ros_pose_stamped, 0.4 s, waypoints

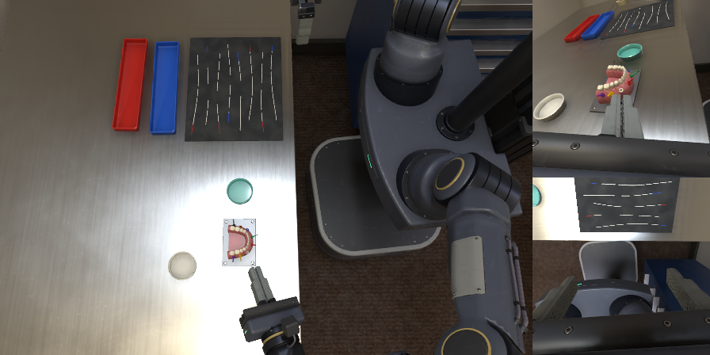R 355 -130 292, 0 0 -100, 0 -100 0, 110. L 478 301 43, 24 -91 -34, -93 -12 -35, 2. Camera 461 345 860, -3 -29 -96, -99 10 0
right_pose: {position: {x: 0.3547, y: -0.1300, z: 0.2923}, orientation: {x: 1.000, y: 0.000, z: -0.001, w: 0.001}}
right_gripper: {position: 0.1100}
left_pose: {position: {x: 0.4782, y: 0.3006, z: 0.0432}, orientation: {x: 0.541, y: -0.613, z: 0.515, w: 0.256}}
left_gripper: {position: 0.0017}

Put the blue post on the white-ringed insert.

right_pose: {position: {x: 0.3551, y: -0.1298, z: 0.2922}, orientation: {x: 1.000, y: 0.000, z: 0.000, w: 0.000}}
left_pose: {position: {x: 0.4811, y: 0.2832, z: 0.0427}, orientation: {x: 0.542, y: -0.614, z: 0.514, w: 0.256}}
left_gripper: {position: 0.0000}
